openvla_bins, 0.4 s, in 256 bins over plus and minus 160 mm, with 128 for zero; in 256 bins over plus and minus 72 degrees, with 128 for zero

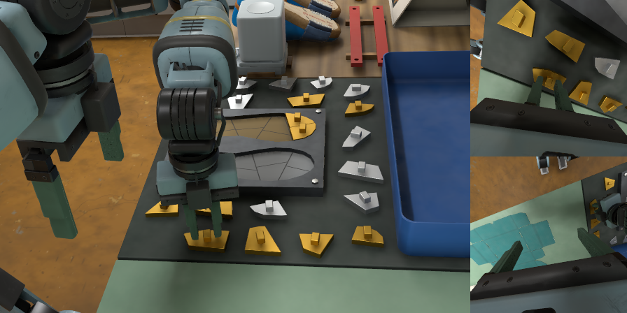R -146 29 646, 8 80 60, 23 -60 77, 110. L -45 109 972, 9 80 60, 99 -12 1, 23. Base. Camera 695, -9 -80 -60

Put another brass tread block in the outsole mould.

128 128 128 128 128 128 255 129 131 131 128 128 128 54 128 128 128
